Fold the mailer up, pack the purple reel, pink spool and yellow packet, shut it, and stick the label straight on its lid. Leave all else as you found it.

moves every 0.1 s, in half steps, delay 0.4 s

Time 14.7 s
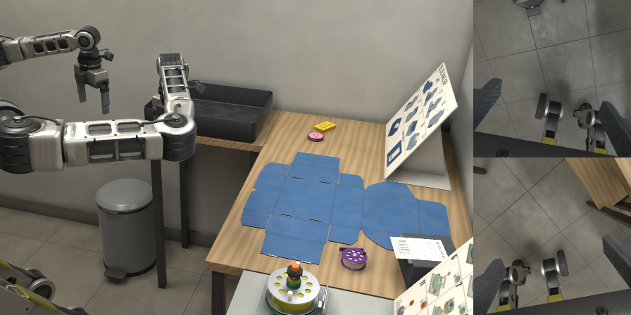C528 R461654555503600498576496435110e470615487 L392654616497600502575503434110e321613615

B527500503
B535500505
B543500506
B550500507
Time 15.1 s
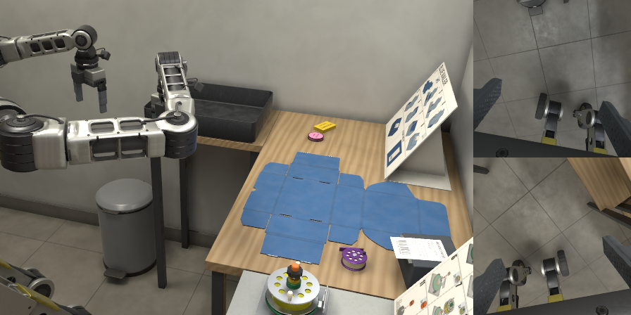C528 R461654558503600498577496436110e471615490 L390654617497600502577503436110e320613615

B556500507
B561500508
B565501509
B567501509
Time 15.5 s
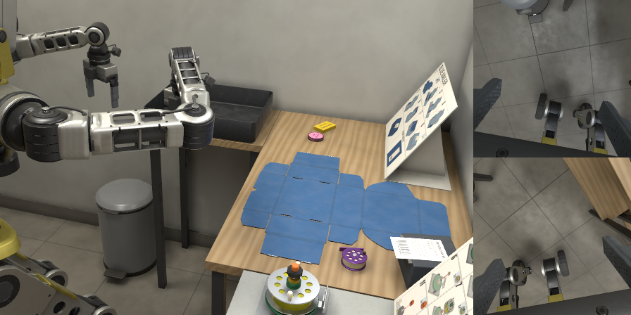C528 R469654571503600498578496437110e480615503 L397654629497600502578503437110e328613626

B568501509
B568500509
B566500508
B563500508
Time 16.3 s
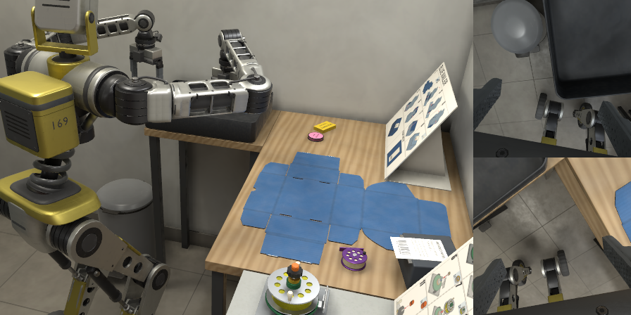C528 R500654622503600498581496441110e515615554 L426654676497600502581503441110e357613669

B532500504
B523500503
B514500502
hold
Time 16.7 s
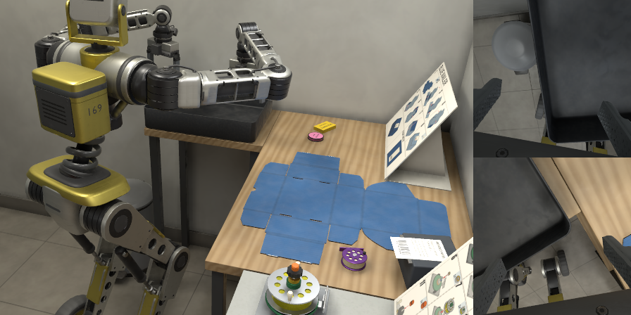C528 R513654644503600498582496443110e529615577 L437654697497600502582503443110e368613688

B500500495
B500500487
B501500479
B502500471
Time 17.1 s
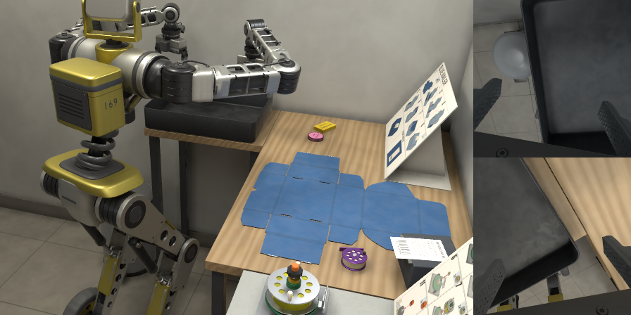C528 R518654654503600498583496444110e535615587 L442654706497600502583503444110e373613697

R501500498 L503500499 B503500463
B503500456
B503500449
R501500498 B503500443
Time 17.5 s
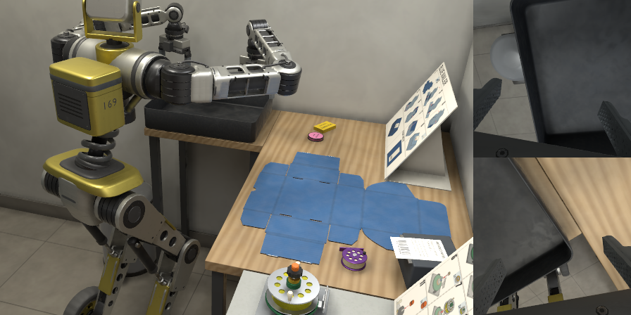C528 R520654651503600498581496442110e535615583 L445654705497600502581503442110e377613698

B504500437
L501500498500502500500 B504500432
B504500428
B504499425
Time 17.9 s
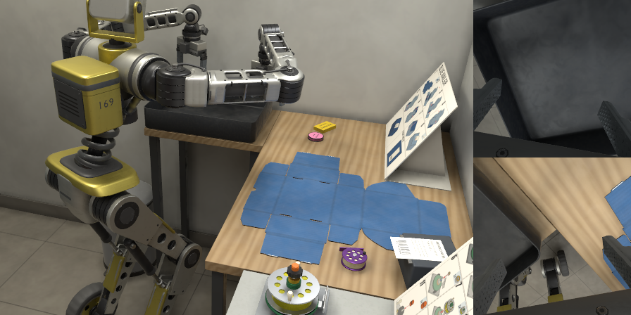C528 R530654636502600497572496431110e535615567 L464654700497600502572503431110e394613703

B504499422
B504500420
B504500419
B505500418
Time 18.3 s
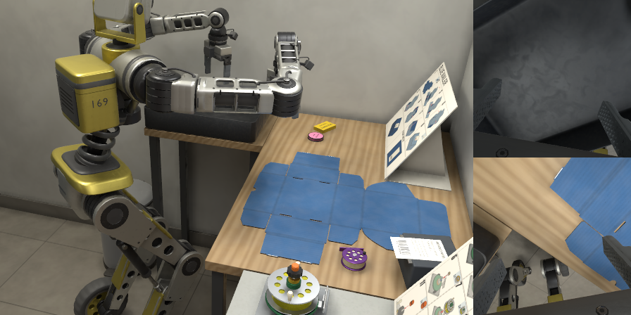C528 R540654612502600497556496417110e531615543 L488654688498600503556503417110e421613705

B505500419
B504499421
B504499424
B504500427
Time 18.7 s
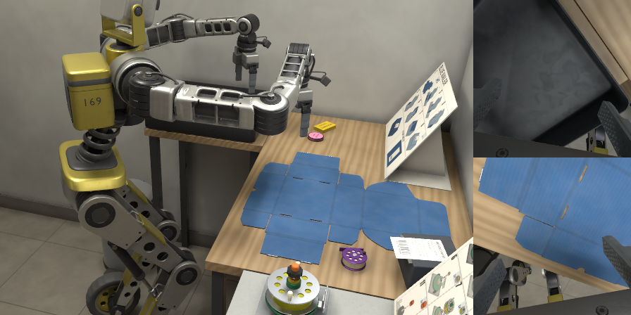C528 R545654581501600497534496406110e519615517 L513654668499600503534503406110e452613701

R500500500 B504500431
B503500436
B503500441
B503500447
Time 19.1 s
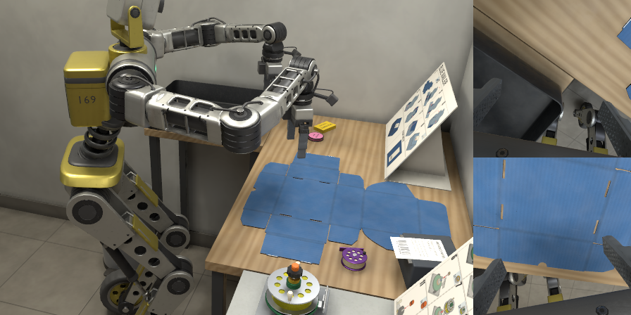C528 R542654550500600497511497401110e502615494 L533654642499600504510504401110e482613689

B503500454
B502500462
R501500503 L501500503 B502500469
B501500477
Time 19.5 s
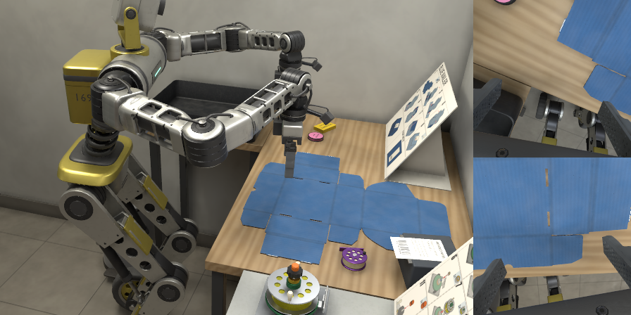C528 R535654526500600497490497401110e484615480 L544654618500600504490504401110e503613674

B501500485
L499500502500498500500 B500500493
hold
hold
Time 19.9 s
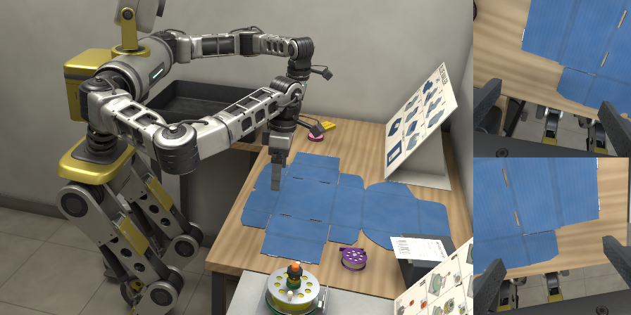C528 R528654513499600497478497402110e472615472 L548654603501600504478504403110e514613663

hold
R502500501
hold
hold
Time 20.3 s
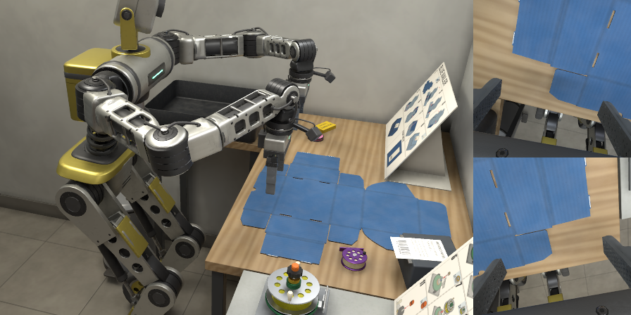C528 R526654510499600497475497403110e469615471 L549654599501600504476504403110e516613661

R478538501497502501460 L484540511503502499460
R455578500497502501460 L470578522503502499460
R448592501497502501460 L464594525503502499460
R452590501496502500500 L466592521504504498460
R469596504497502501500 L478596512503502499460
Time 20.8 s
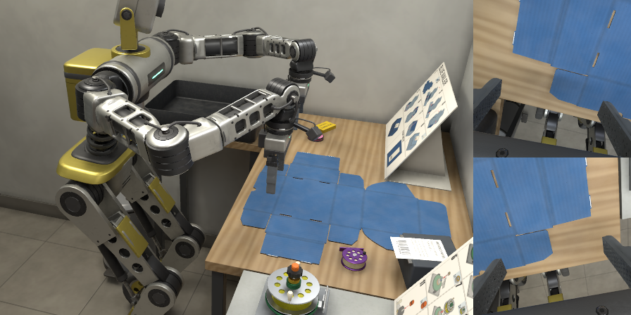C528 R526654510499600497476496403110e469615471 L549654600501600504476504403110e516613661

R487598506 L490596501500500500470
R499584506499500502460e500528507 L496582495e496528495
R501560506500500500460 L496560495
R502534508500500500460 L497532493
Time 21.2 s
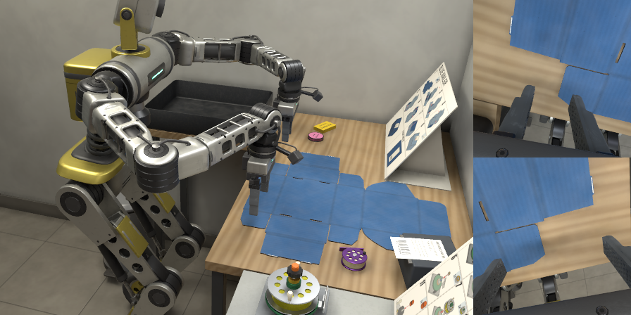C528 R517670510499600494474494404110e462623467 L542670604502600506474506404040e513622667

R502514508 L498514492
R503506507 L499504490
R500502507 L496502491
R490500508 L490500494
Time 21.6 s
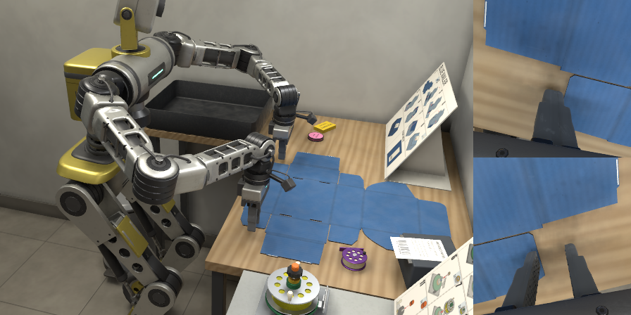C528 R515691512498600493474493404030e462630468 L540691604502600507474507404000e512629667

R479500508501500498500 L477500495499502502500
R464500508 L464500494
R455500508 L457500494
R460500508502500501500 L461500495497502501500
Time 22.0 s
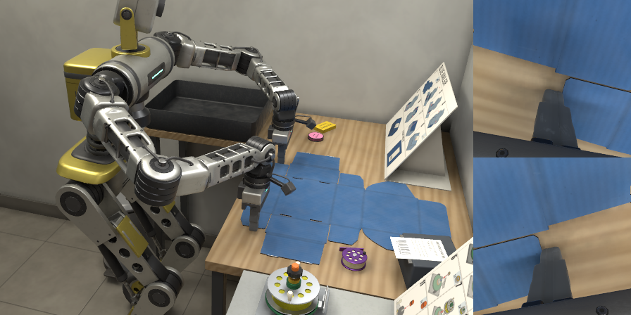C528 R515693513498600493473492404000e463631469 L540693603502600507474507404000e512630666

R471500508 L470500495
R484498507 L483498494499502502500
R495498509504500500500 L490498494
R499494509 L495492492496502502500
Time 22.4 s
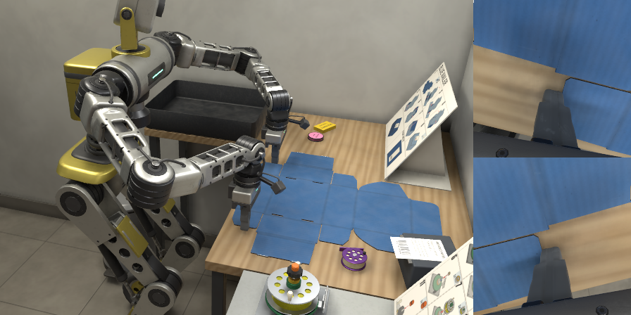C528 R508693513498600492473492404000e459631466 L534693603502600507474508404000e511630667

R501486510506500499500 L496488491493502503500
R503478511509500496500 L497480489490500501500
R504472512512498496500 L494472487489500503500
R505464519514498497500 L493462481488502504500
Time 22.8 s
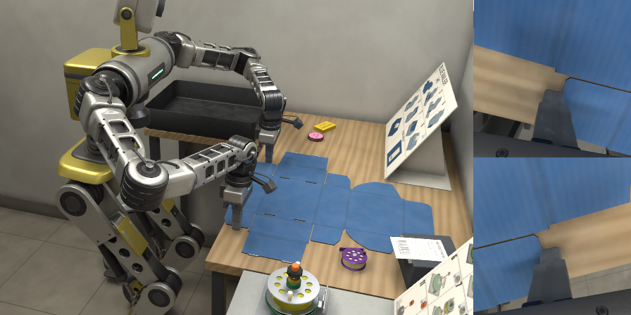C528 R504693513498600492472492404000e456632465 L530693603502600508473508404000e511631668

R506462520511498497500 L494462480488502504500
R501484503508500498500 L499486497
R495516481 L506518520
R493538477 L506538525
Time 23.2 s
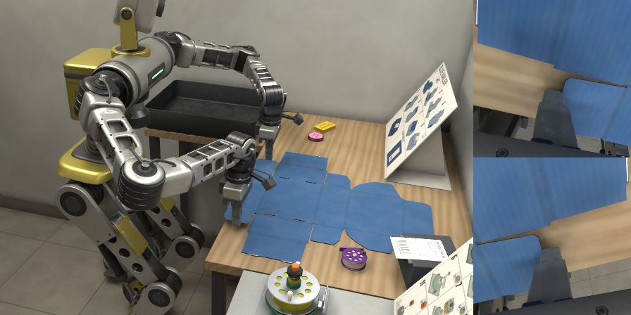C528 R504689514499600496472496404000e455630464 L530689602501600504473504404000e510629670

R496542488 L504542512e492510509
R501528503503500499500 L499528497497500501500e499502502
R505506515504498498500 L495504485496500500500e503500495
R506486518504498498500 L494486482496500500500
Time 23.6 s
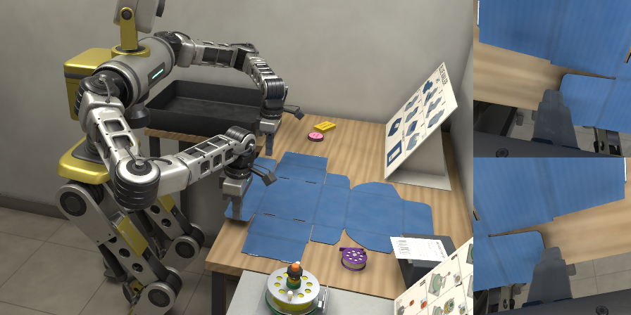C528 R504686514500600501472501404000e452629462 L530686603499600499472499404000e509629672

R504474517506500499500e509486501 L496476483496500502500
R506466525508500498500 L493468477493500503500
R508464533509500496500 L489464468489500503500
R511464542511500497500 L487464457488502504500
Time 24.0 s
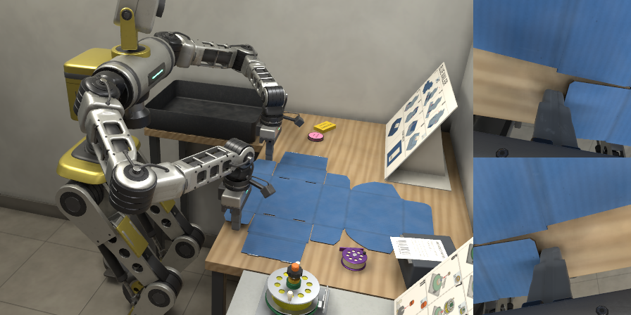C528 R504692514501600503472503404000e451632462 L530692603499600497472497404000e508630673

R515470552511500497500 L483468447488502504500
R516480557514500497500 L482480442486500503500
R515484552515500495500 L486486447486500503500
R513490548515500495500 L486490454485500505500
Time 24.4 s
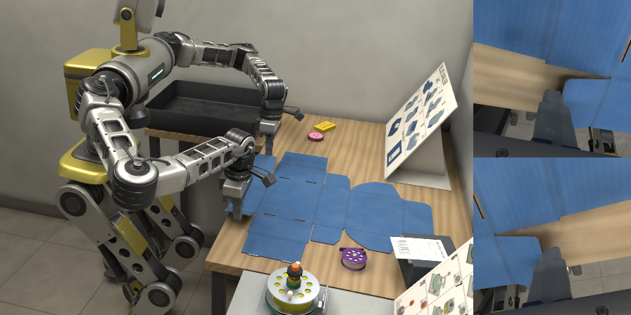C528 R505685517502600506472507404000e453629462 L529685600498600494473493404000e509628672

R511500542514500497500 L487500459485500505500
R513510541512500496500 L487510459488500504500
R513518541509500496500 L489518458492500502500
R511526540 L489526460494500501500
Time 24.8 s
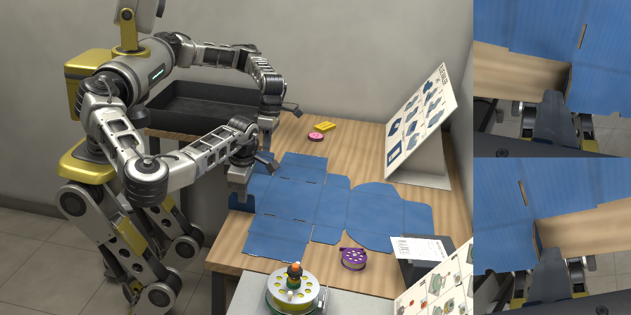C528 R508679528504599515473516405000e458629465 L526679589496599485472484405000e512628667

R510532537 L490532463
R508536526 L492536474
R506536518 L494536482
R504528509 L496528491
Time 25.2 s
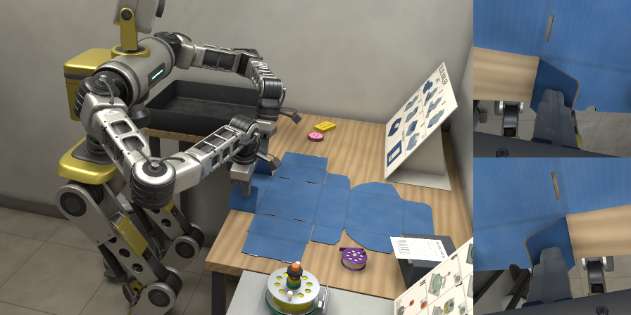C528 R511681537507597524473525407000e461633468 L523681580493597476473475407000e513632663

R501512503
R498488496 L501488503e503486502
R496464488 L503464511
R493444472494500501500 L509444527506500499500
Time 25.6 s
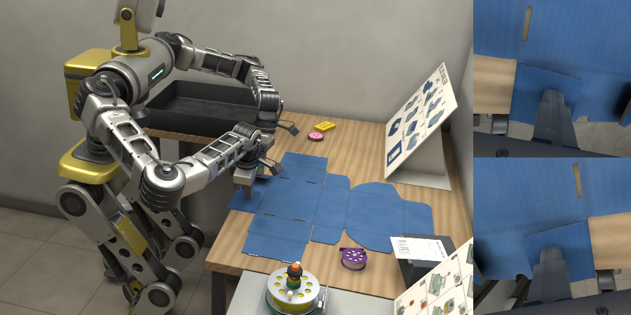C528 R512689543507597524473525407000e464637473 L521688573493597475473474407000e513636658

R491438454491500504500e491456476 L517438545509500496500
R494458433493500503500 L533458560508500498500
R508486415494500501500 L552486568506500499500
R535502416493500503500 L573502552507500497500
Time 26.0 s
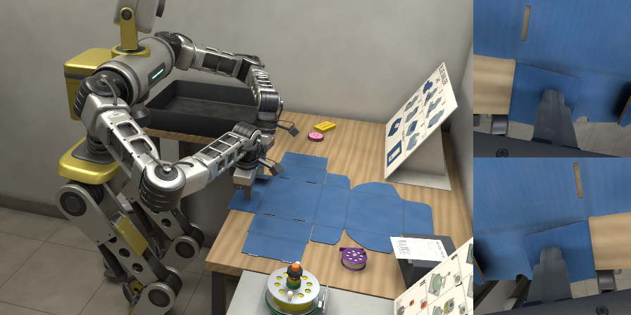C528 R512686542507597524473525407000e464636472 L521686574493597475473474407000e514634659

R559506428491500504500 L586508532511500497500
R573510439486500503500 L595510514514500497500
R579512445483500504500 L597510503515500495500
R584512448483500504500 L597512499515500495500e526484436
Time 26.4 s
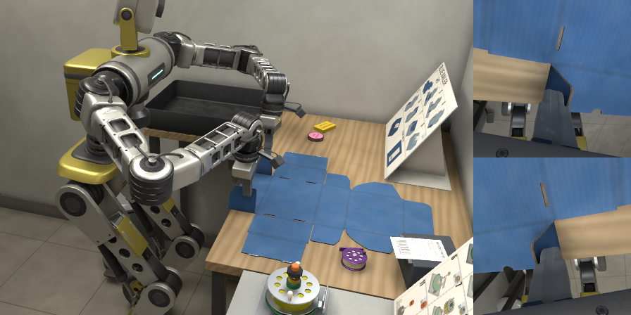C528 R511678531506598520473521406000e459629466 L527678584494598480473479406000e512628666

R584512448485500502500 L597512499515500495500
R584512448485500502500 L597510499516500493500
R583510450485500502500 L595510498516500493500
R574508456486500503500 L588510498513500494500
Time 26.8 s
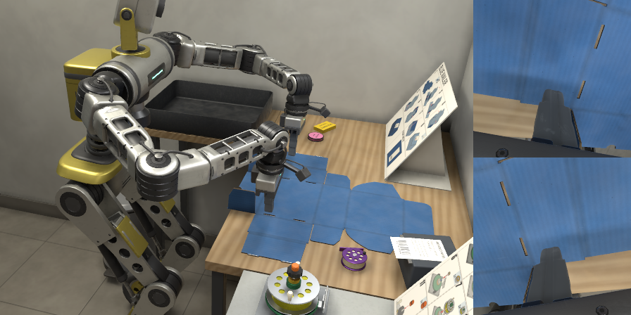C528 R526679514502599510472511405000e464628469 L549679591497599489472489405000e515627659

R564508462487500502500 L575510500512500496500
R544506475490500501500 L549504500508500495500
R519502488 L520500498
L506500499
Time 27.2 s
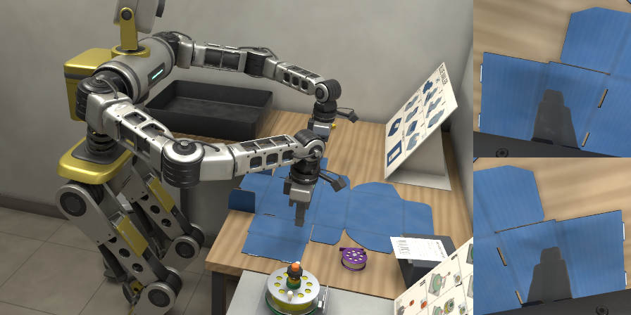C528 R545682503499600500472499404000e476626481 L570682590499600501472501404000e520624642

hold
hold
R502516501 L501516498
R502538501 L500538496
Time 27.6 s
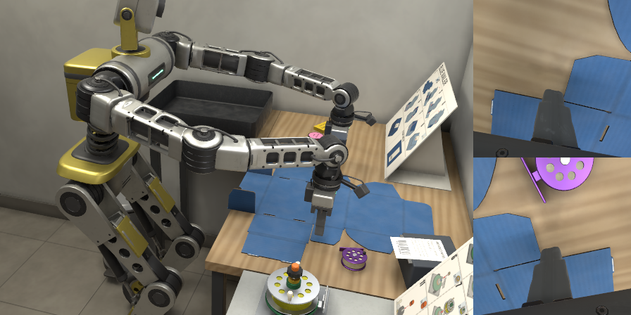C528 R554683497497600494472493404000e484624491 L581683591501600506472506404000e520622627

R502544501 L500544493
R502534504 L501534494
R501522506 L500522496
R503514507 L498512492
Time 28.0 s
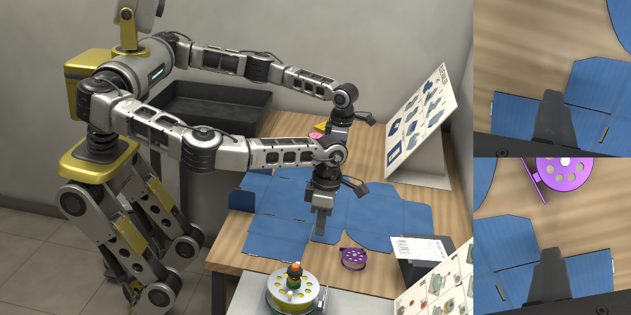C528 R554683497498600493472493404000e484625491 L581683590502600506472507404000e520623627

R502506508 L496506491
R503500511 L496502491
R504496509501500498500e500494500 L498498492
R504490509504500498500e500490496 L498492492497500501500
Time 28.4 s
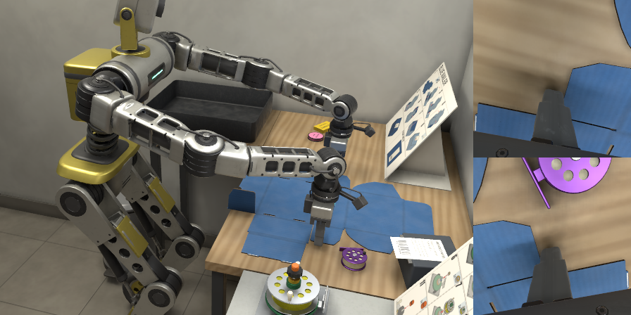C528 R554692498498600493472493404000e484628494 L581692589502600506472507404000e519627623

R504482509507500497500 L497482489493502503500
R503476511509498496500 L496474488491502504500
R504468517511498497500 L494468482489500503500
R505460522510498495500 L493460477487500502500
